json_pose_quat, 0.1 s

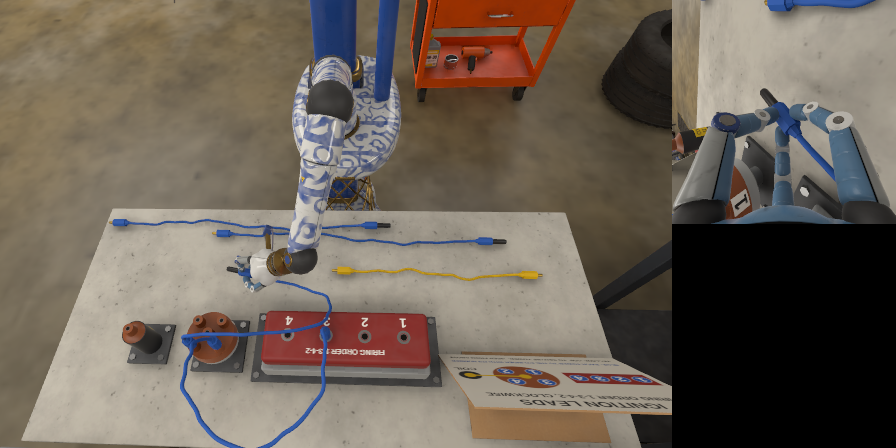R 534 -215 62, -18 -66 -73, 22 69 -69, 17, tips 0 -15 145, 16 7 145, -16 6 145. Base. Camera 965 66 1014, -52 -5 -85, -3 100 -3
{"arm": {"position": [0.534, -0.215, 0.062], "rotation": [0.046, -0.136, -0.919, 0.366], "gripper": 0.017, "thumb": [0.000, -0.015, 0.145], "index": [0.016, 0.007, 0.145], "middle": [-0.016, 0.006, 0.145]}, "base": [0.000, 0.000, 0.000]}

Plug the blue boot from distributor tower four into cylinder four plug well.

{"arm": {"position": [0.537, -0.209, 0.079], "rotation": [0.022, -0.187, -0.925, 0.329], "gripper": 0.002, "thumb": [0.000, -0.008, 0.141], "index": [-0.003, -0.001, 0.135], "middle": [0.004, -0.001, 0.135]}}
